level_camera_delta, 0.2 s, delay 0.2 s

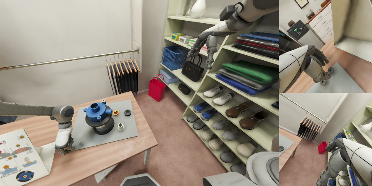R 261 171 400, 0 100 0, -13 0 99, 104, tips 9 -10 133, 25 112 135, 7 113 135, -11 113 131. L -439 640 204, 0 100 0, -3 0 100, 31, tips 15 -27 134, 25 -74 135, 7 -75 136, -11 -43 71. Base. Camera 699, 0 68 73, 100 0 0

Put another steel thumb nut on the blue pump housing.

R499500501500500500500 L497531501500500500503t500502500i500498500m500498500r500500500 B500500500
